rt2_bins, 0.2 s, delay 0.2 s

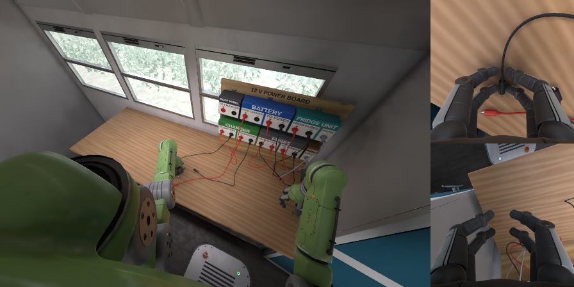R 414 -177 222, 1 0 -100, 24 97 0, 26, tips 19 -21 147, 18 21 147, -18 21 147, -18 -21 146. L 445 450 16, 2 2 -100, 68 -73 0, 10, tips 18 12 146, 18 -14 146, -18 -14 147, -18 14 147. Base. Camera 103 32 857, 59 26 -76, 40 -92 0

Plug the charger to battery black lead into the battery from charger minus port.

0 128 128 128 128 128 128 202 128 128 128 128 128 128 128 128 128 128 128 128 128 129 127 128 128 128 255 128 126 128 128 130 128 128 124 127 128 128 128 128 128 128
